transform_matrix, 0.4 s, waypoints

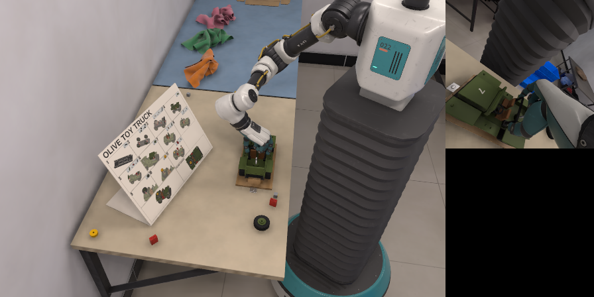R 238 -297 890, 0 -1 -100, -49 87 -1, 39, tips 14 10 124, 15 83 125, 7 45 63, -10 43 56, -22 42 51. Base. Camera 1082 251 1877, -55 -46 -70, -64 77 -1
matrix: -0.870 -0.494 0.002 0.238 -0.494 0.870 -0.006 -0.297 0.001 -0.006 -1.000 0.890; gripper: 0.039; thumb: 0.014 0.010 0.124; index: 0.015 0.083 0.125; middle: 0.007 0.045 0.063; ring: -0.010 0.043 0.056; little: -0.022 0.042 0.051
base: 0.000 0.000 0.000

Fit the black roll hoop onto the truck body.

matrix: -0.870 -0.494 0.003 0.238 -0.494 0.870 -0.007 -0.297 0.001 -0.007 -1.000 0.887; gripper: 0.024; thumb: 0.016 0.022 0.123; index: 0.016 0.071 0.124; ring: -0.011 0.042 0.056; little: -0.021 0.041 0.052
